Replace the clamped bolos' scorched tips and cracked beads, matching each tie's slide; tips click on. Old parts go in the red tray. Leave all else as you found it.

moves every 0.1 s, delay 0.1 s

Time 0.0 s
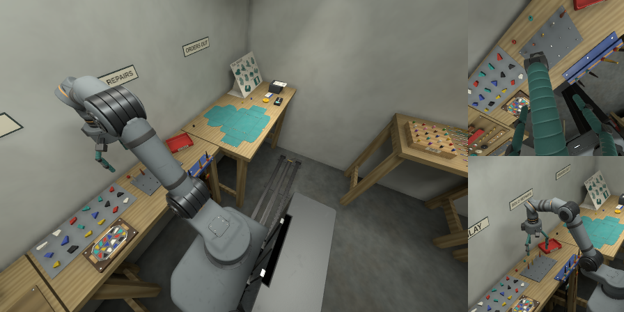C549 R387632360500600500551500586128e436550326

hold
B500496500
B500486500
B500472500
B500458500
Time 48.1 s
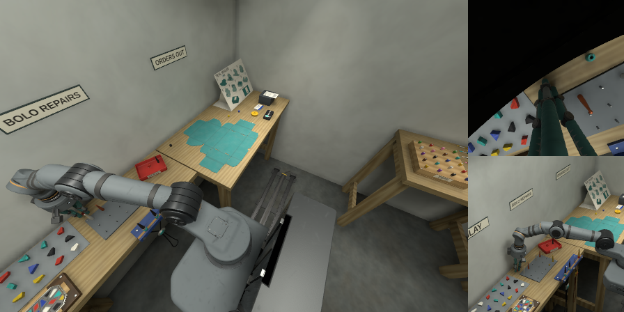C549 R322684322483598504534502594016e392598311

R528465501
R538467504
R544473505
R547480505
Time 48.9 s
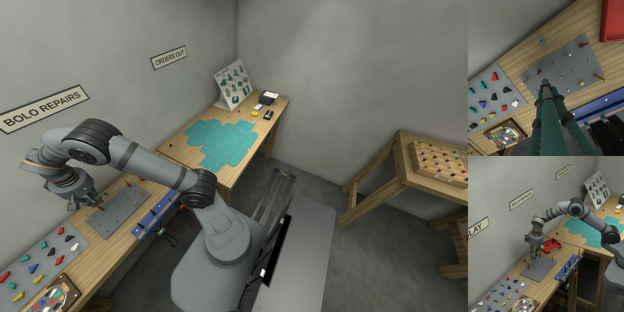C549 R354662325482598505534502594016e421564318

R551493507
R551493507e542483508
R552493507
R551493507
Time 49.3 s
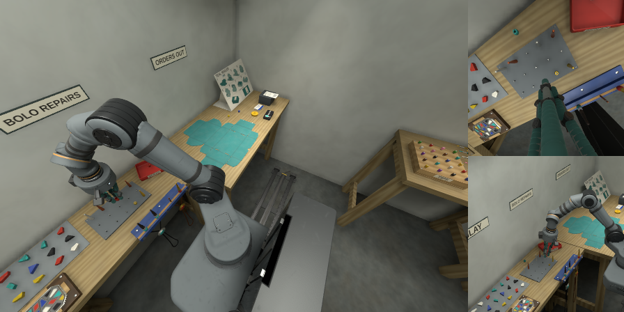C549 R376658329482598505534501594016e440554321

R550493507
R550493507500500498500
R551493507
R551496507
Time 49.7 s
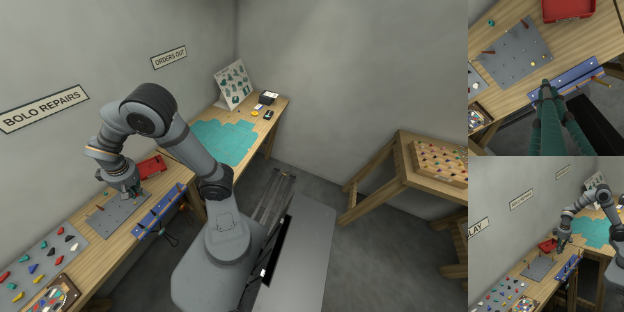C549 R398654331483598505534501594016e459547323

R550500507
R542509506
R532517504
R517520502
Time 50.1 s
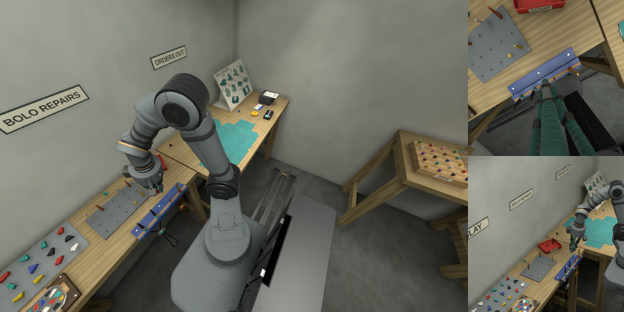C549 R419655334483598505534501594016e476543324

R506519501
R500511500
hold
hold
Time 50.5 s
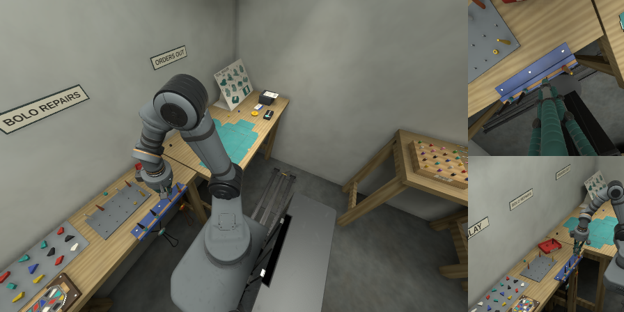C549 R424662335484599505535501594016e474544324

hold
hold
hold
hold
R500507500501500499500
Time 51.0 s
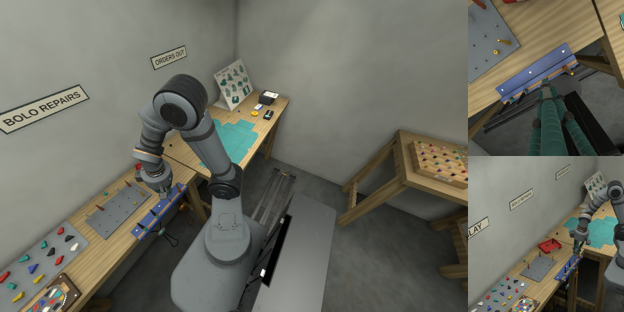C549 R424662335484599505535501594016e474544324

R499513500501500498500
R498516500e487507502
R499516500e491510503
R501515500e493508502
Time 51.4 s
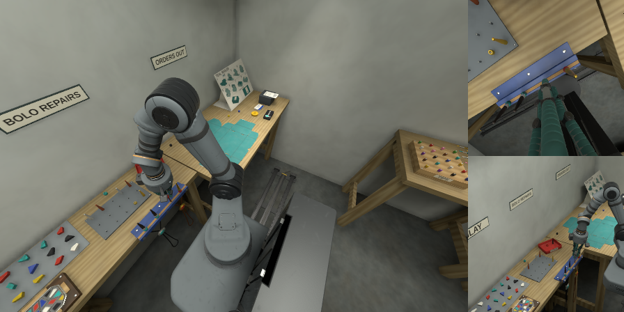C549 R424668335486599506535499594016e470546325

R501515500e491506502
R499515500e490508502
R499514500
R500513499
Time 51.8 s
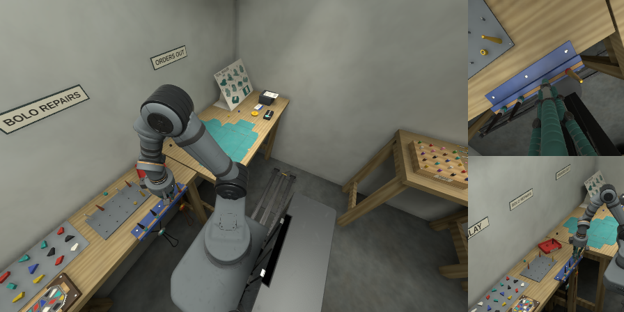C549 R424674335486599506535499594016e465550326

R500512499
R500507500
hold
hold
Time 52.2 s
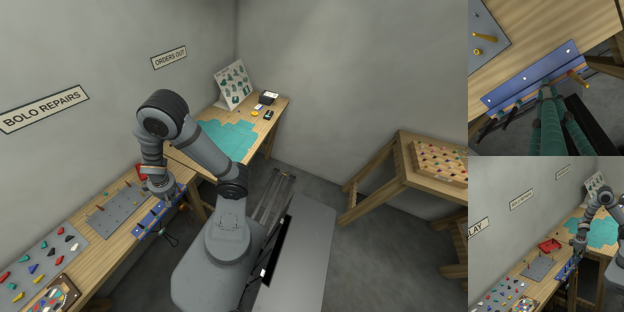C549 R424678335486599506535499594016e462553326

R500500499500500500512
hold
hold
R500500500
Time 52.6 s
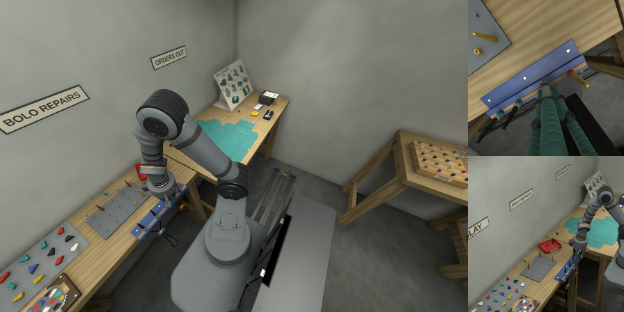C549 R423678335486599506535499594024e461553326

R500498501
R500490501
R500480500
R500473499
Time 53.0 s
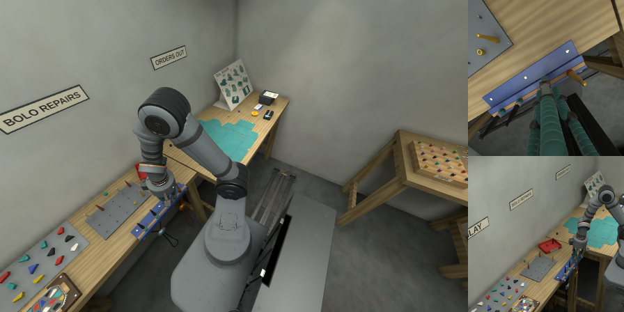C549 R423675335486599506535499594028e463551326

R496472500500500499500
R482483500499500498500
R466495500499500497500
R455505499499500496500
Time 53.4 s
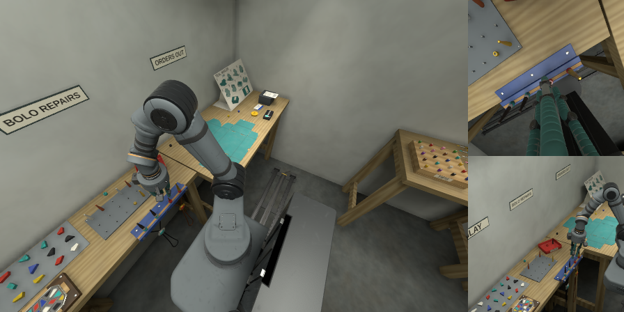C549 R418666335487599505535500594028e467547325

R450509499499500496500
R448510499498500496500
R448510500499500496500
R449511500499500496500
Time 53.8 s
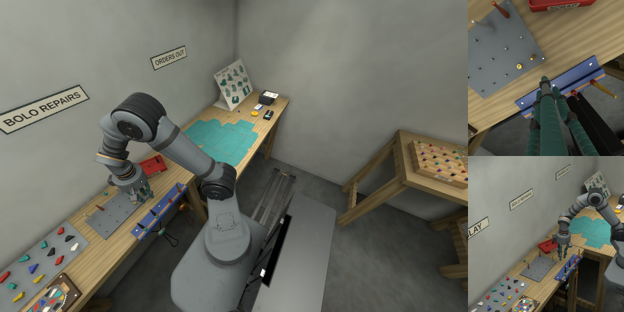C549 R397670334494600502535500594028e447555326

R453512499499500497500
R467513500499500498500
R482513500500500499500
R493509501
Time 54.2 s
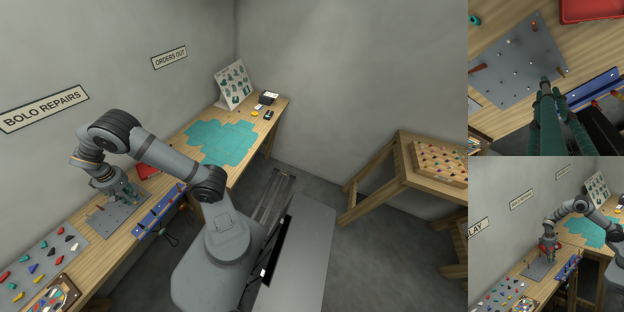C549 R380675334501600500535500594028e428565326

hold
hold
hold
hold
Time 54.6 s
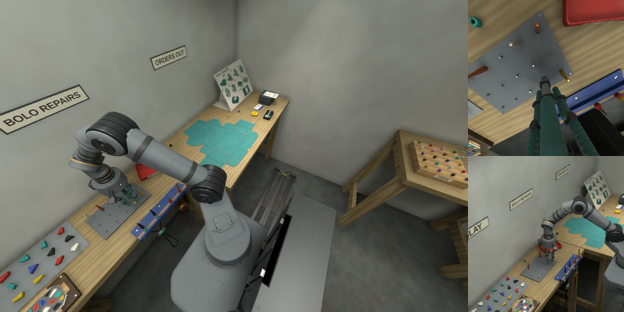C549 R379677334500600500534500594028e425567326

hold
R500507500
R500514500
R500517500
R499515500
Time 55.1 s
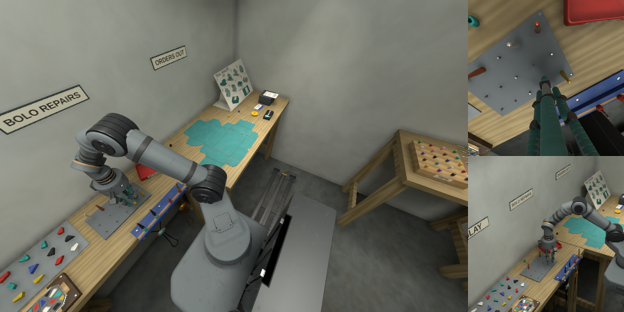C549 R378680334500600500535500594028e424569327

R500508500
R500502500
hold
R500500500500500500482
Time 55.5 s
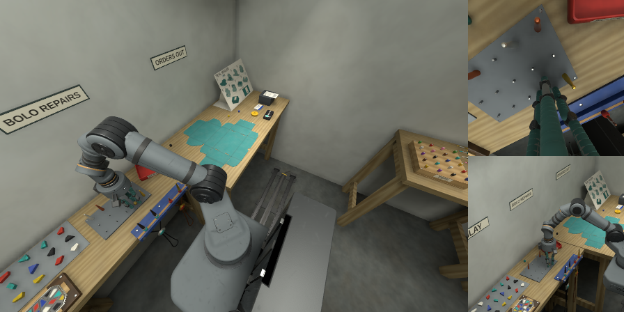C549 R379684334500600500535500594028e423571327

hold
hold
hold
hold
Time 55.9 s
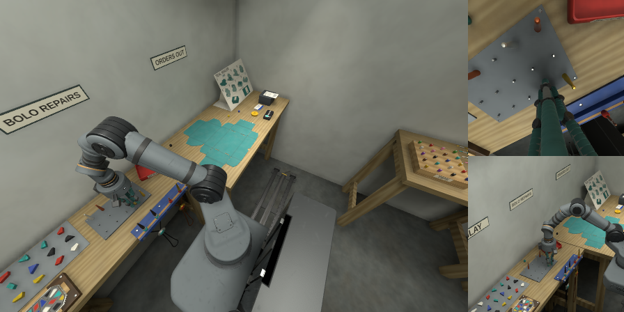C549 R379684334500600500535500594014e423571327

hold
hold
hold
R500491500
R502481500
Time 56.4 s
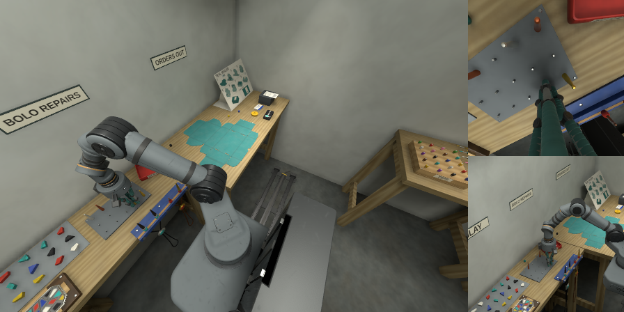C549 R379683334500600500535500594013e423571327

R513473500
R525471501
R537474501
R545480501
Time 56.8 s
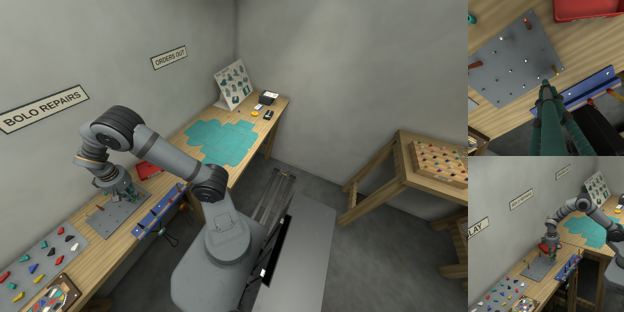C549 R386672335499600501534500594013e431563326

R548483501
R549483500
R549484500
R547486501
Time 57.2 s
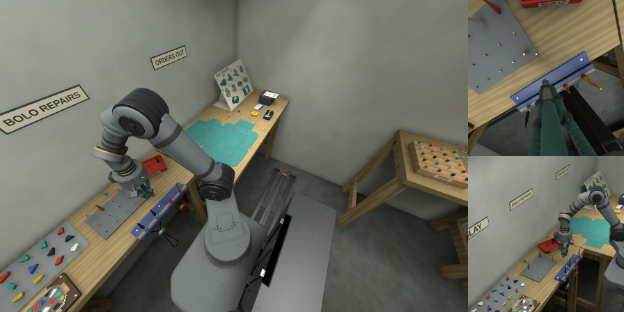C549 R406664335499600501534500594013e449552326

R541491501
R531498500
R518507500
R506513500e497506503
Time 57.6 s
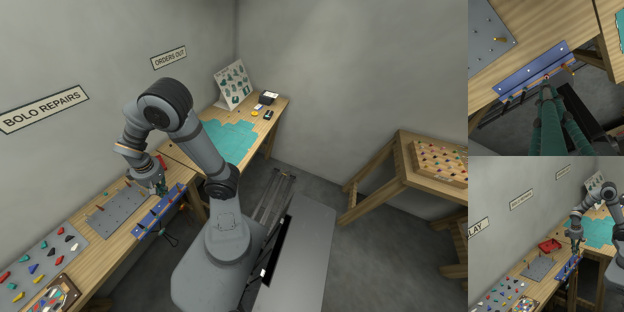C549 R422661335499600501534500594013e465546326

R500510500
R500503500
hold
hold
hold
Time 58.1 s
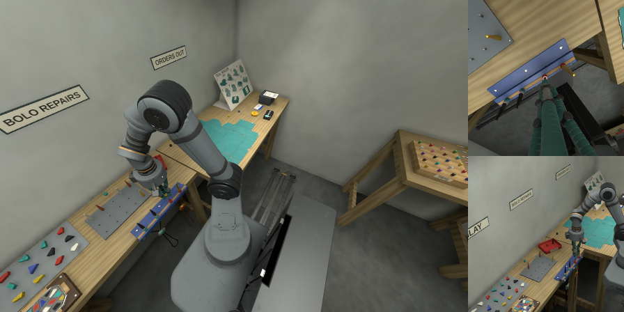C549 R423664335500600500535500594013e464548327

hold
hold
R500508500
R500517500
R500520500
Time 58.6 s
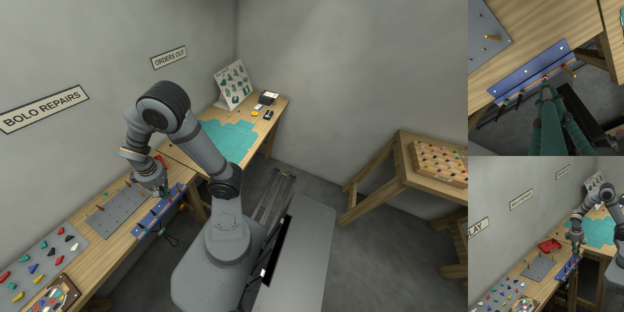C549 R423666335500600500534500594013e463548327

R500518500
R500516500
R500514500
R500508500
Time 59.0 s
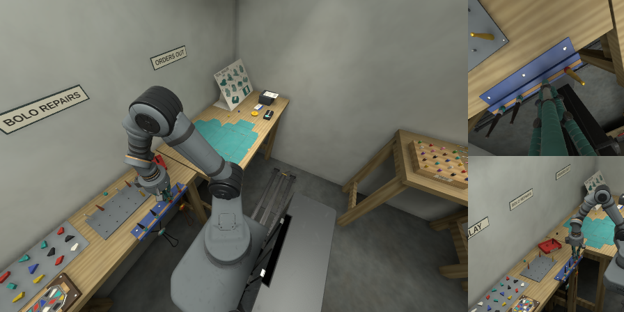C549 R423674335500600501535499594013e457552328

hold
R500500500
hold
R500500500500500500515
hold
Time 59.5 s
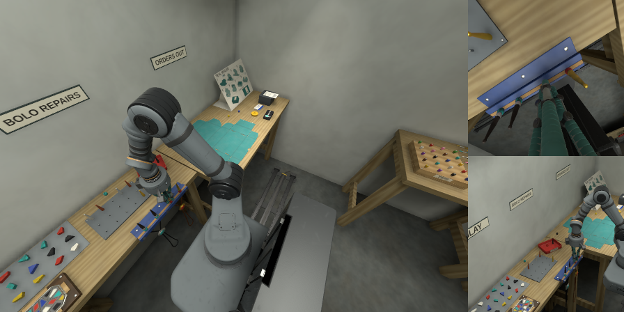C549 R423676335500600500535500594013e456553328

hold
hold
hold
hold
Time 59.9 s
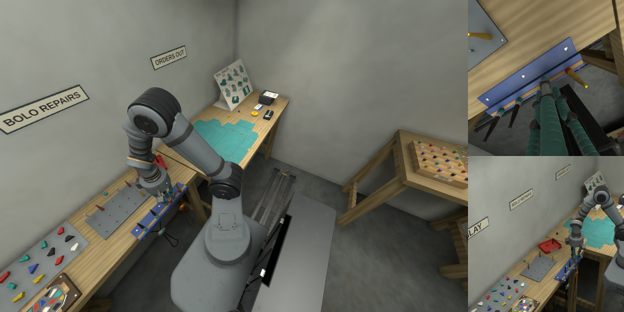C549 R423676335500600501535500594028e456553328

R500499500
R500490500
R499480500
R494474501
R486475504
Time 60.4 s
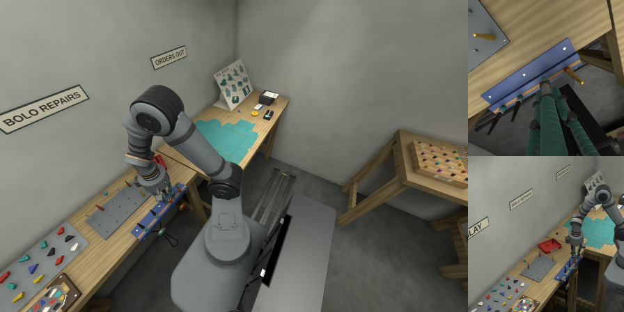C549 R423671335500600500534500594028e459550328

R470483508
R456491512
R449498513
R448501513
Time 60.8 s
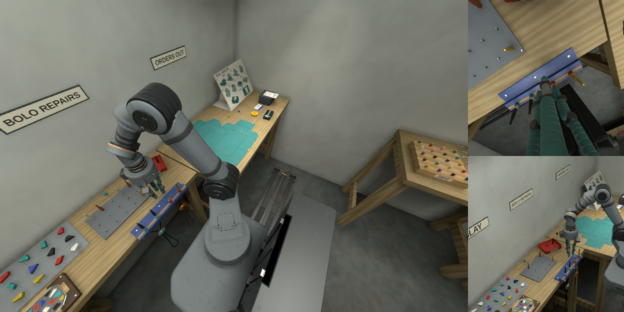C549 R411663338500600500534500594028e455550328

R450503513
R455504512
R467508509
R481511505
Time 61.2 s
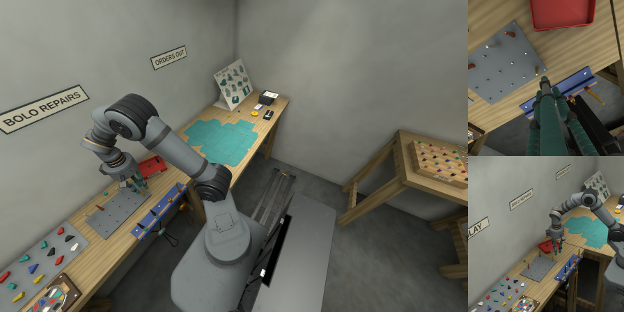C549 R390664344501600500535500594028e438558331

R492508502
hold
hold
hold
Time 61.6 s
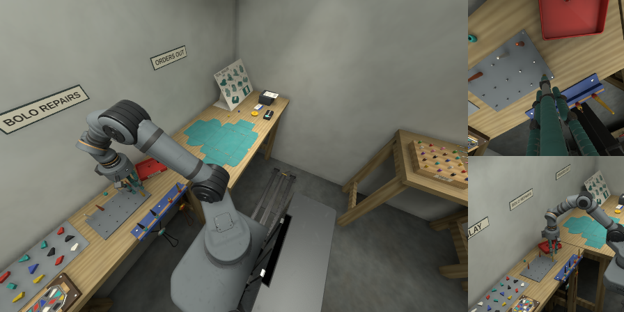C549 R385667345500600500535500594028e433562331

hold
R500508501
R500517501
R500526500
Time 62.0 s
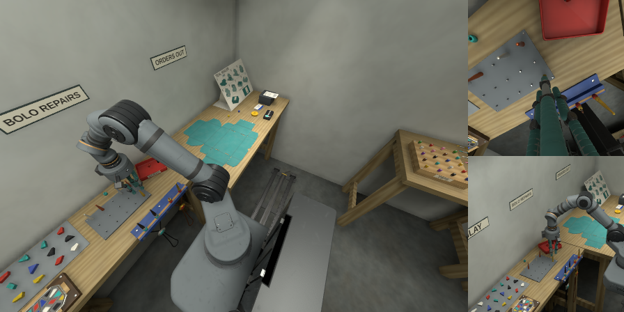C549 R385669345500600500534500594028e433562332

R500530500
R500526500
R500518500e496513503
R500509500
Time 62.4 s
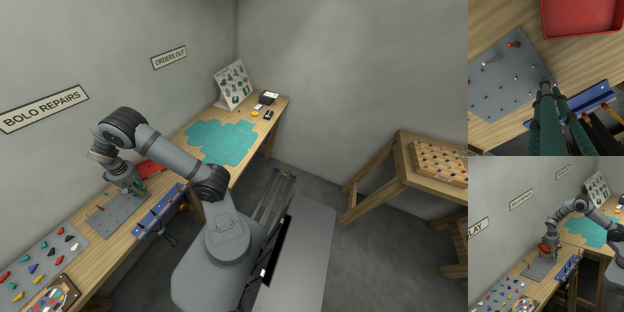C549 R385680345500600500535500594028e428568333

hold
hold
R499500500500500500472
R500500500
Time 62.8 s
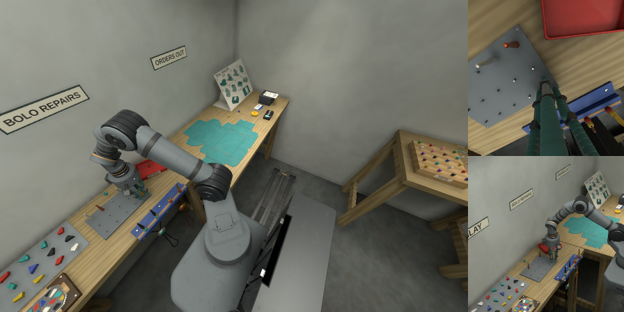C549 R385683345500600500535500594028e428570333

hold
hold
hold
hold
